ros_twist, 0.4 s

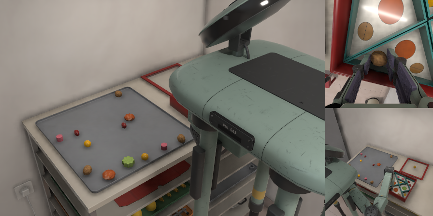R 465 -259 36, 0 0 -100, 29 -96 0, 34. Base. Camera -371 615 868, 68 -49 -55, -59 -81 -1

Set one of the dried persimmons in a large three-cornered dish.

twist: {linear: {x: 0.000, y: 0.000, z: -0.001}, angular: {x: 0.00, y: 0.00, z: 0.00}}
gripper: {position: 0.049}
cmd_vel: {linear: {x: 0.000, y: 0.000}, angular: {z: 0.000}}
